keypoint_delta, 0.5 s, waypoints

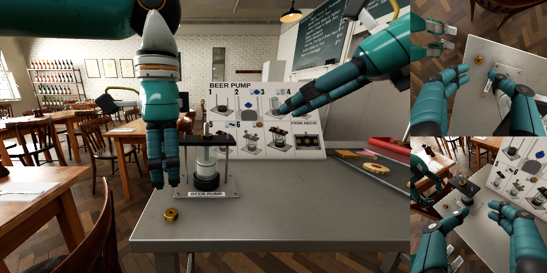R 151 26 260, -54 60 59, 73 0 68, 33, tips 0 -26 145, 12 24 146, -12 25 147. L -66 134 230, 0 100 -1, -23 1 97, 32, tips 0 25 145, 12 -25 146, -12 -24 146. Base. Head 0 17. Camera 234, 0 30 96, 100 0 0

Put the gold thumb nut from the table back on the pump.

R500500500497499496504499503t500500500i500500500m500500500 L501581501501501496499501504t500500501i500501500m500501501 B500500500
